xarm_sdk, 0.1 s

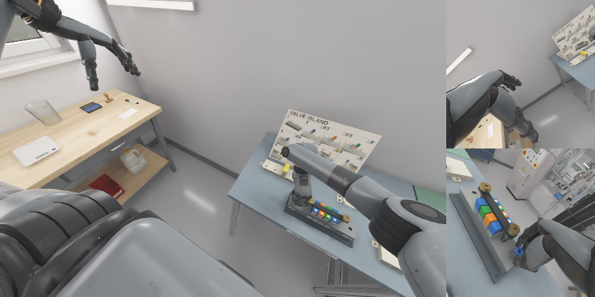R 543 -99 77, 1 0 -100, -90 -43 0, 17, tips 17 29 124, 25 64 125, 6 63 124, -13 41 66. L 329 510 552, 0 0 -100, -100 0 0, 96, tips 17 13 122, 29 -106 123, 6 -107 125, -18 -107 121. Base. Camera 118 41 720, 58 35 -73, 51 -86 0
right.set_servo_cartesian([542.5, -99.5, 76.9, -179.7, -0.3, -64.6])
right.set_gripper_position(154)
right.move_thumb(16.8, 29.5, 123.8)
right.move_index(25.1, 64.2, 124.6)
right.move_middle(5.6, 62.6, 124.1)
right.move_ring(-13.1, 40.5, 66.3)
left.set_servo_cartesian([329.1, 509.8, 552.3, -180.0, 0.0, -90.0])
left.set_gripper_position(850)
left.move_thumb(16.9, 12.7, 121.9)
left.move_index(29.1, -106.0, 123.5)
left.move_middle(5.6, -106.9, 124.6)
left.move_ring(-18.0, -107.0, 121.0)
base.move(0.0, 0.0, 0.0)

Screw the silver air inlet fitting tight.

right.set_servo_cartesian([542.9, -100.7, 75.7, -179.7, -0.2, -90.4])
right.set_gripper_position(0)
right.move_thumb(19.3, 51.3, 116.2)
right.move_index(24.6, 55.8, 121.6)
right.move_middle(5.6, 54.6, 120.1)
right.move_ring(-13.1, 40.5, 63.8)
left.set_servo_cartesian([329.7, 509.2, 552.4, -180.0, 0.0, -90.0])
base.move(0.1, 0.0, 0.0)
